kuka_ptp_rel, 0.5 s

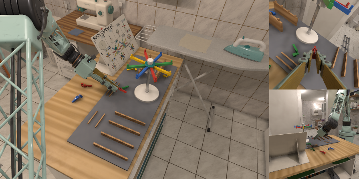R joints -22 47 96 -51 70 123, 804 40 941, 3 -78 -63, -93 -25 27, 14. Torso joints 60. Base. Camera 70 -247 1726, 68 15 -72, 24 -97 3

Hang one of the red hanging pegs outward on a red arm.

PTP_REL {A1 6.22, A2 1.25, A3 -18.70, A4 13.93, A5 3.93, A6 -42.28}
GRIP(0.1)
